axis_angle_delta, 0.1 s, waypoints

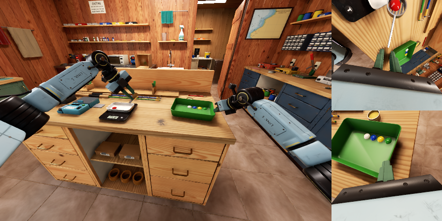R 693 -193 65, 66 29 -69, 40 -92 -1, 0. L 622 262 153, 33 -44 -83, 72 -45 53, 17. Camera 110 13 380, 86 12 -50, 14 -99 0

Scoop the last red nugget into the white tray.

right position: 0.0 0.0 -0.6; rotation: -0.38 0.55 -0.75 0.8; gripper: 0.0
left position: 0.1 3.5 -0.1; rotation: -0.90 -0.07 0.42 11.5; gripper: 0.0
